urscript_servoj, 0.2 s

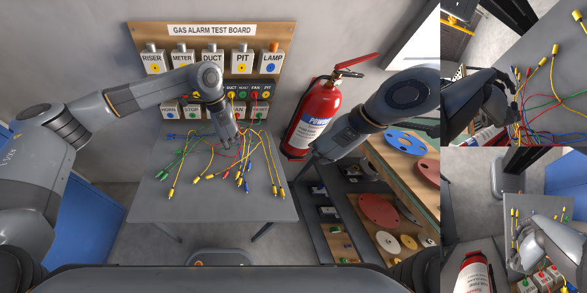R joints 81 121 -76 130 -69 68 69, 406 -308 955, 63 -29 -72, -44 63 -64, 7, tips 17 30 107, 25 63 109, 6 44 75, -13 40 67. L joints 76 45 -65 90 -74 79 70, 497 -26 901, 45 -20 -87, 86 36 36, 7, tips 17 -30 107, 25 -63 109, 6 -44 75, -13 -41 67. Torso joints 533. Base. Head 0 50. Camera 127 0 1284, 65 0 -76, 0 -100 0
servoj([1.4057, 2.1058, -1.3324, 2.2776, -1.1982, 1.1866, 1.2006]) # right
rq_move(236) # right
set_thumb([0.017, 0.030, 0.107]) # right
set_index([0.025, 0.063, 0.109]) # right
set_middle([0.006, 0.044, 0.075]) # right
set_ring([-0.013, 0.040, 0.067]) # right
servoj([1.3247, 0.7906, -1.1292, 1.5745, -1.2960, 1.3798, 1.2192]) # left
rq_move(237) # left
set_thumb([0.017, -0.030, 0.107]) # left
set_index([0.025, -0.063, 0.109]) # left
set_middle([0.006, -0.044, 0.075]) # left
set_ring([-0.013, -0.041, 0.067]) # left
set_torso([0.533])
set_base([0.000, 0.000, 0.0000])
set_head([-0.0013, 0.8684])

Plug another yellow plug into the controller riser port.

servoj([1.4623, 2.1031, -1.3787, 2.2764, -1.2047, 1.2017, 1.2050]) # right
set_thumb([0.017, 0.029, 0.108]) # right
set_middle([0.006, 0.044, 0.074]) # right
servoj([1.2710, 0.8317, -1.1486, 1.5701, -1.1898, 1.3924, 1.4195]) # left
rq_move(238) # left
set_index([0.025, -0.062, 0.109]) # left
set_ring([-0.013, -0.041, 0.066]) # left
set_torso([0.530])
